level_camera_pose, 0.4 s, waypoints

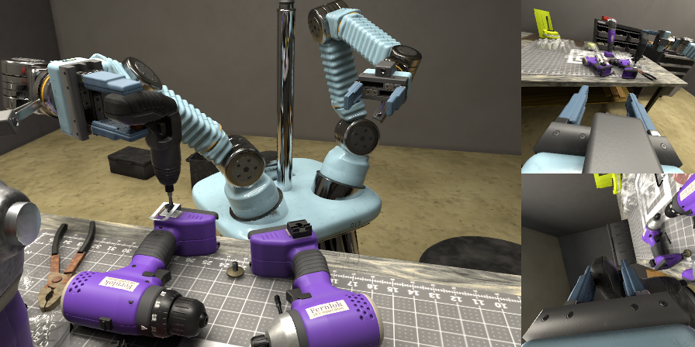R -157 141 513, 81 2 -58, 0 100 4, 46. L 202 213 811, -50 16 -85, -86 0 50, 70. Camera 366, 0 40 92, 100 1 0
R461535378581502442500600504046 L550553453450516415414500550070

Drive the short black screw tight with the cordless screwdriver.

R461535378581502442501600504036 L550553453450516415414500551070
